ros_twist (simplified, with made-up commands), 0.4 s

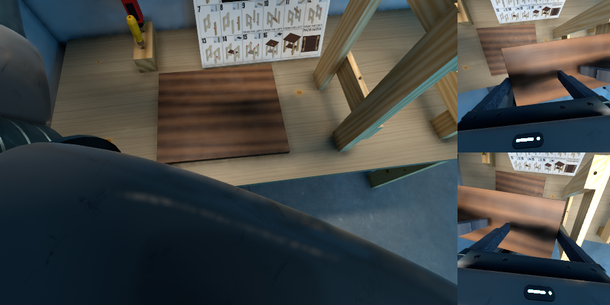R 570 -55 540, -10 17 -98, 47 -86 -20, 128. L 470 125 539, 10 -18 -98, 48 -85 20, 128. Base. Head 22 68. Camera 110 21 705, 34 14 -93, 38 -92 0

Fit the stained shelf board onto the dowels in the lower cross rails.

right_twist: {linear: {x: -0.001, y: 0.002, z: 0.000}, angular: {x: 0.00, y: 0.00, z: 0.00}}
right_gripper: {position: 0.128}
left_twist: {linear: {x: -0.001, y: 0.002, z: 0.000}, angular: {x: 0.00, y: 0.00, z: 0.00}}
left_gripper: {position: 0.128}
cmd_vel: {linear: {x: 0.014, y: -0.009}, angular: {z: 0.000}}
head: {pan: 0.00, tilt: 0.00}
